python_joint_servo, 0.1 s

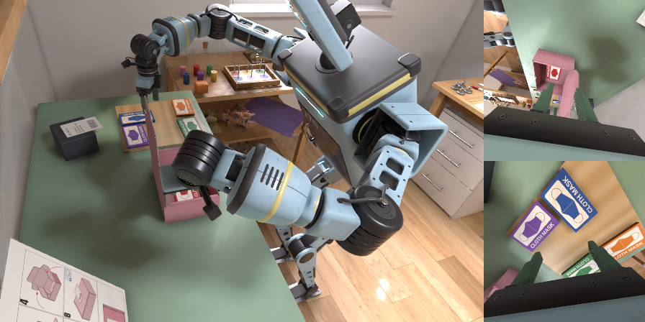R joints 138 46 -111 80 -77 83 -121, 595 -341 111, -1 0 -100, -48 -88 0, 88. L joints 128 43 -81 77 -63 86 -53, 598 208 228, 0 -52 -85, 100 1 0, 40. Torso joints 340. Base. Camera 709 716 760, -33 -69 -65, -93 35 10
right.servo_j([2.403, 0.805, -1.939, 1.389, -1.343, 1.454, -2.106])
right.gripper.move(0.088)
left.servo_j([2.240, 0.759, -1.407, 1.346, -1.095, 1.500, -0.923])
left.gripper.move(0.040)
torso.move(0.340)
base.move(0.000, 0.000, 0.000)

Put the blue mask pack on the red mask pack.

right.servo_j([2.387, 0.815, -1.937, 1.262, -1.342, 1.473, -2.591])
left.servo_j([2.243, 0.758, -1.406, 1.345, -1.094, 1.502, -0.922])
torso.move(0.338)
